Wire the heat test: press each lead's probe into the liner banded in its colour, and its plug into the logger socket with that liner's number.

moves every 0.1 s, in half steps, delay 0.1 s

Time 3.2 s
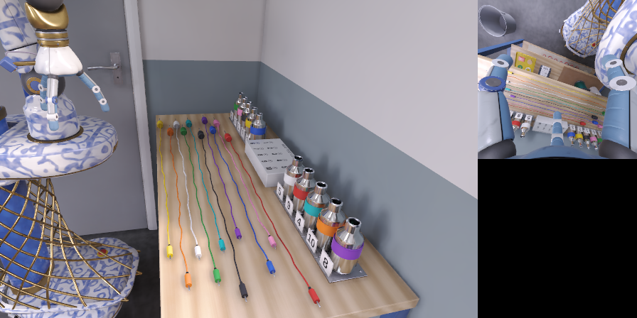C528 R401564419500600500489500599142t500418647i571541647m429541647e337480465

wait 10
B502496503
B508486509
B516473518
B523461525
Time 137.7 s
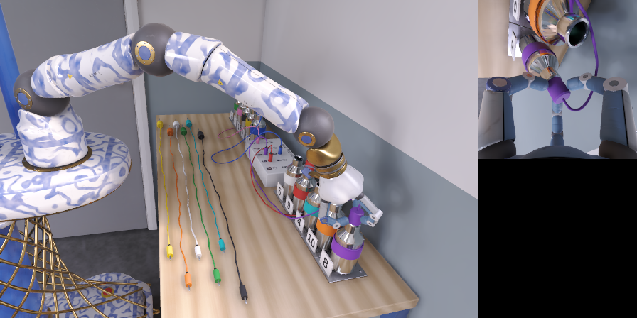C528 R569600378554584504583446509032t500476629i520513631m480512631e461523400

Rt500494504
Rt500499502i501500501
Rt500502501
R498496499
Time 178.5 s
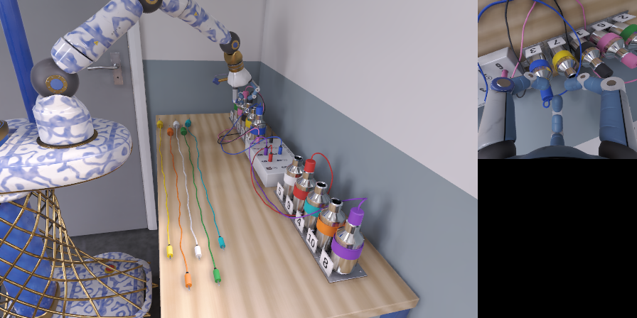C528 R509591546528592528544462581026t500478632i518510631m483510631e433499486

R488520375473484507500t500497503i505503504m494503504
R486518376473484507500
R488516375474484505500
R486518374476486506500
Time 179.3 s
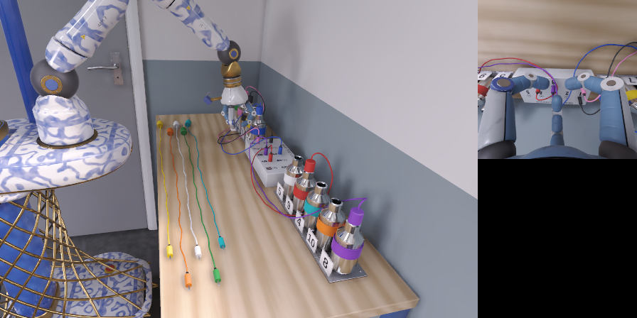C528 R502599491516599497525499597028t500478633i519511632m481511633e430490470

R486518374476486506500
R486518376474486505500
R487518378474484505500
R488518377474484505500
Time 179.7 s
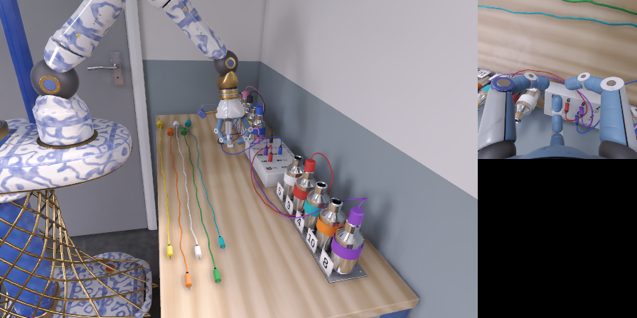C528 R499603463514597481513517598028t500478633i519511632m481511633e430489465

R486518376474486505500
R485518378476486506500
R487518378476486506500
R488518377474486505500
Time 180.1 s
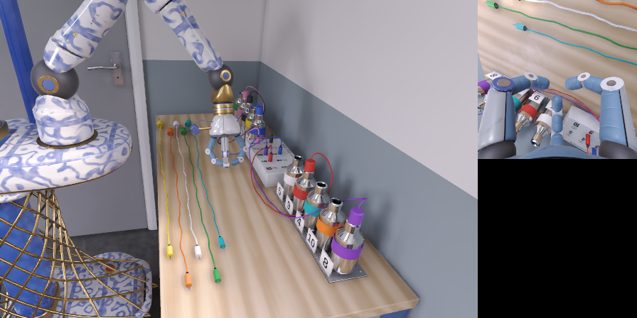C528 R496607436512593465501535594028t500478633i519511632m481511633e432490461

R486522380474484503500
R490536398476484504500
R493552419476486504500
R499566450478488504500e554574560
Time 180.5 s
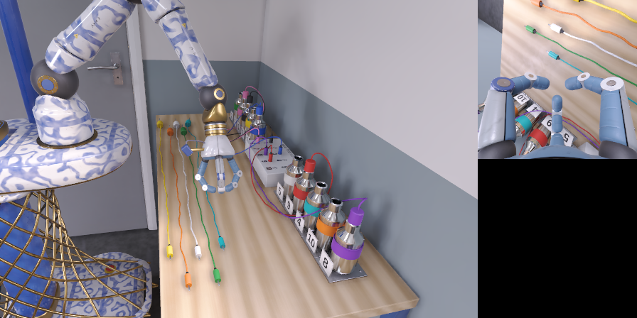C528 R493612410514586451489551585028t500478633i519511632m481511633e437495459

R501570473481490503500e553586572
R504558486485492500500
R504542493492494500500
R502522499
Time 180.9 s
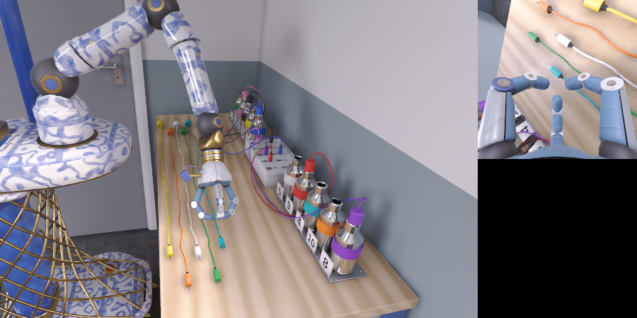C528 R493626401515579441481561577028t500478633i519511632m481511633e448511471

R500506500498498499500
hold
hold
hold
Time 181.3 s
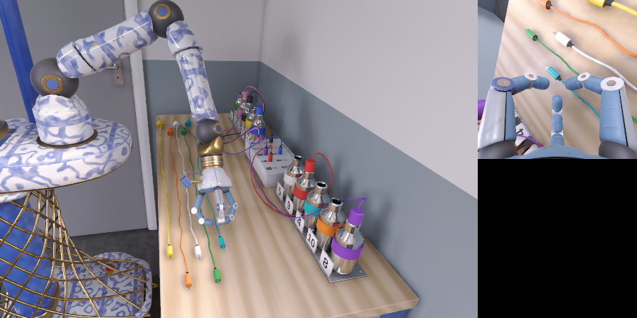C528 R493629401517578440479563575028t500478633i519511632m481511633e449514474

hold
hold
R501502498
hold
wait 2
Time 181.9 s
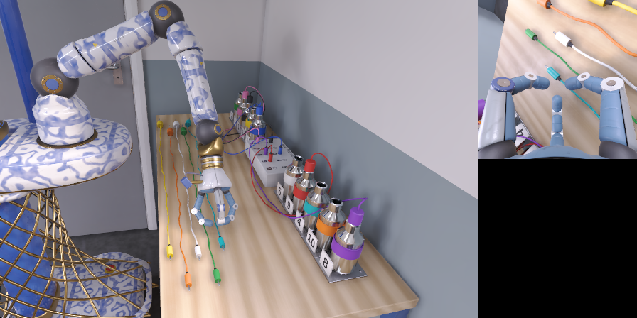C528 R493629401517578440479563575028t500478633i519511632m481511633e449515474

R505508491
R509518484
R509522482
R506520485
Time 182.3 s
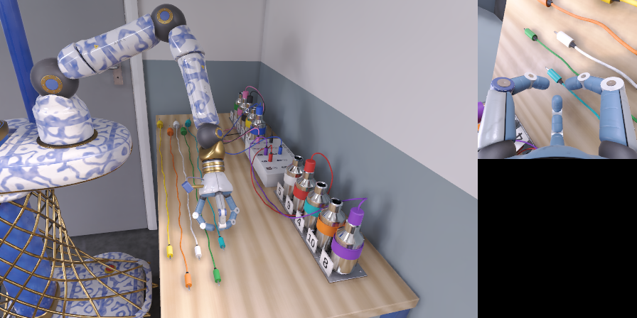C528 R494632399516578439479563575028t500478633i519511632m481511633e451517473

R503518488
R503516490t500504499i498499500m503499500
R502510492t500506499i496498500m505498500
R501506496t500506500
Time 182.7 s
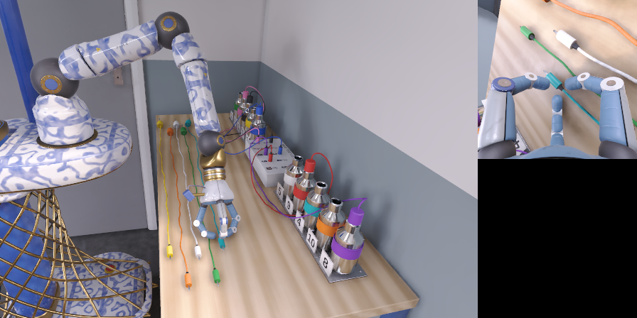C528 R495635396516578439479563575025t500480633i518510632m482510633e453521471

Rt500504500i496498501m505498500
R500504500t500503500i496499501m504498500
Rt500504500i496499501m504498500
Rt500504500i495499500m504498500
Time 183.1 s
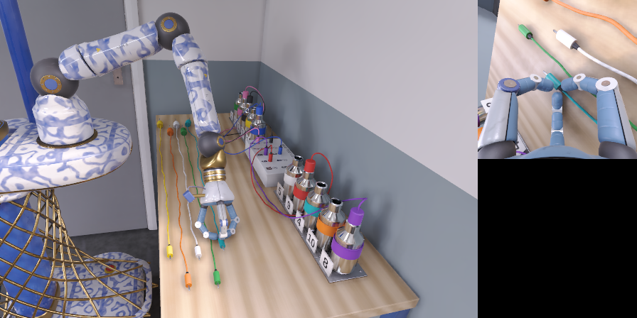C528 R495636396517578440479563575014t500485633i514507632m487507633e454522471

Rt500504500i495499500m504498500
Rt500499500i495498500m504498500
R500504500i500501500m505498500
Rt500502499i498499498m502499499
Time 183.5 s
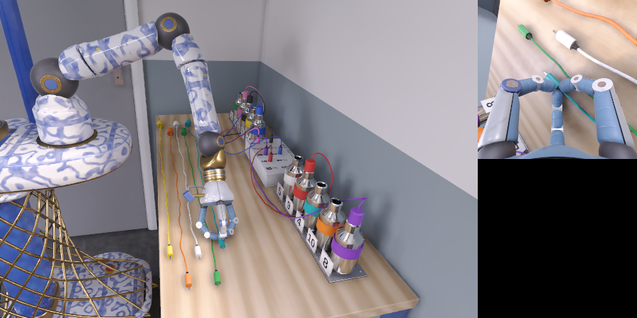C528 R495636396517578440479563575007t500487633i510505633m491505633e454522471

Rt500505498i496499497m504498497
Rm504498496
Ri495498497
hold
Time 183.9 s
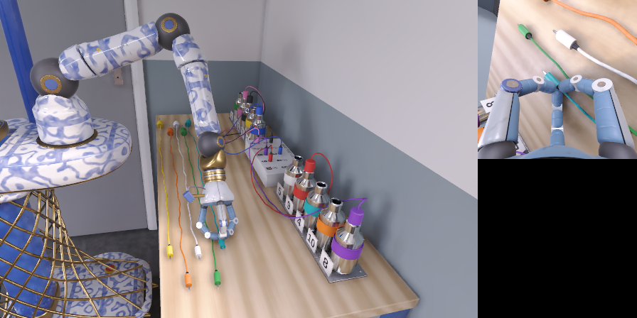C528 R495636396517578439479563575005t500490631i510505632m491505633e454522471

hold
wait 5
R500492500i494498496m505497495
R499480502t500503499i493497495m507496494
R497466505i494497496m506497495
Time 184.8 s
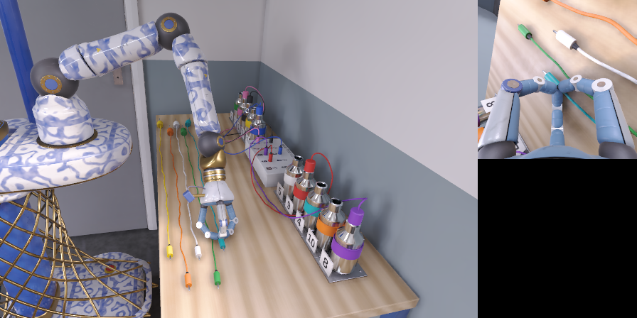C528 R495635396517578439479563575005t500490631i510505632m491505633e453521471

R499452512t500501500m505499497
R503440526504502499500m505499497
R508434541510504501500
R524438564521508499500t500502500i494498497m506498497
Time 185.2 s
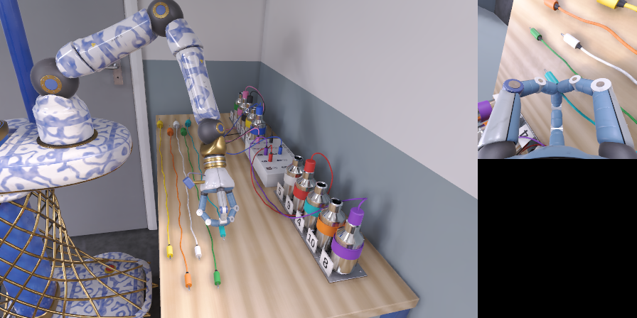C528 R495625399517579440480562576002t500492630i509504632m492503632e448511469

R540444583534514497500t500502499i493498496m507498496
R549444594542516497500t500503498m508497495
R552446599544514497500i492497495
R552450601544514497500t500503499
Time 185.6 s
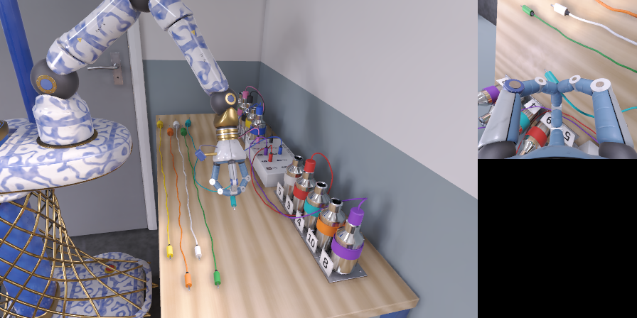C528 R502613417514589458488544589002t500492630i509504632m492503632e440497455

R554456601544516497500
R557460602544516497500
R557466602544516497500
R559472603544516497500
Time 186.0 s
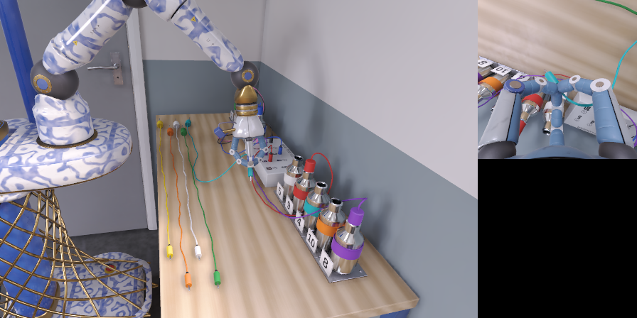C528 R514603440513598486500514599001t500493631i509504632m492503632e439496447

R561478603545514495500
R564484602545516495500
R564488602545516495500
R564492600545516495500
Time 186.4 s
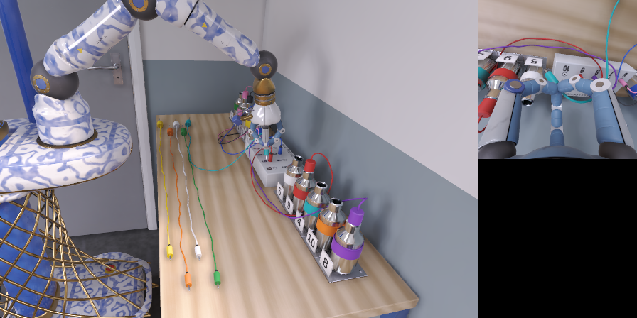C528 R527597463515598516511483598001t500493631i509504632m492503632e444503444

R561496595544516497500
R552512576540514496500
R542532551535512495500
R532548527530512496500
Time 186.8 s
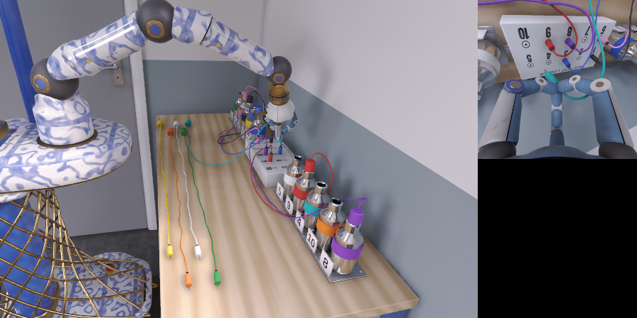C528 R540597484520588542521454586001t500493631i509504632m492503632e452515443

R525556513526510497500
R517550505519508497500
R512538503515506498500
R506520502t500502499i493497495m507497495
